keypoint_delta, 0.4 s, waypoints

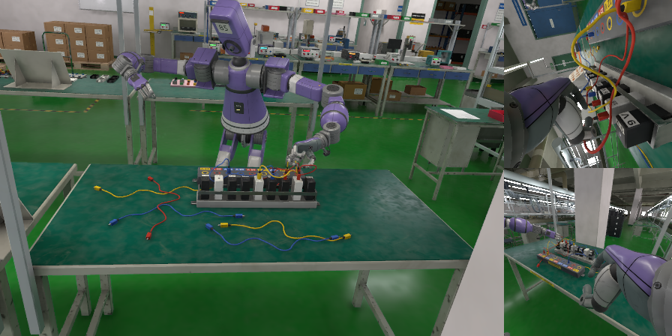R -405 425 1644, 58 81 3, 35 -22 -91, 9, tips 17 30 106, 18 64 108, 6 44 74, -10 40 66. L 217 542 1262, -16 42 -89, 99 3 -16, 9, tips 17 -30 107, 18 -64 108, 6 -43 74, -10 -40 66. Base. Camera 692, 3 40 91, 100 -7 0

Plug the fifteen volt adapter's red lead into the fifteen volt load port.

R500500500498501504502499496t500500500i500501500m500500500r500500500 L502496507507499498498498499t500502500i500499500m500500500r500500500
